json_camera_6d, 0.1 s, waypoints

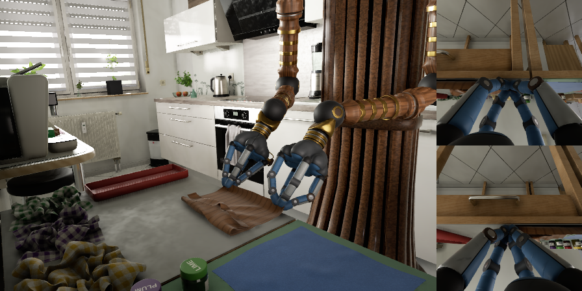R 38 114 921, -52 82 -25, -1 -29 -96, 2, tips 0 -11 182, 10 -1 184, -2 10 184, -12 0 183. L 160 144 757, -53 81 -26, 85 50 -16, 4, tips 0 12 176, 11 2 175, -1 -11 176, -12 0 175. Base. Camera 1100, -5 -97 -22
{"right": {"position": [0.038, 0.114, 0.921], "rotation": [0.852, 0.498, -0.161, -0.009, -0.294, -0.956], "gripper": 0.002, "thumb": [0.000, -0.011, 0.182], "index": [0.010, -0.001, 0.184], "middle": [-0.002, 0.010, 0.184], "ring": [-0.012, 0.000, 0.183]}, "left": {"position": [0.160, 0.144, 0.757], "rotation": [0.005, 0.303, 0.953, 0.851, 0.499, -0.163], "gripper": 0.004, "thumb": [0.000, 0.012, 0.176], "index": [0.011, 0.002, 0.175], "middle": [-0.001, -0.011, 0.176], "ring": [-0.012, 0.000, 0.175]}, "base": [0.000, 0.000, 0.000]}

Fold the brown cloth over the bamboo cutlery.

{"right": {"position": [0.035, 0.108, 0.916], "rotation": [0.850, 0.501, -0.164, -0.009, -0.297, -0.955], "gripper": 0.000, "thumb": [0.000, 0.009, 0.170], "index": [-0.019, 0.000, 0.169], "middle": [0.000, -0.019, 0.168], "ring": [0.015, 0.000, 0.168]}, "left": {"position": [0.156, 0.138, 0.754], "rotation": [0.015, 0.284, 0.959, 0.861, 0.484, -0.156], "gripper": 0.000, "thumb": [0.000, 0.007, 0.173], "index": [0.000, 0.000, 0.169], "middle": [0.000, 0.001, 0.169], "ring": [-0.001, 0.000, 0.169]}, "base": [0.001, 0.000, 0.000]}
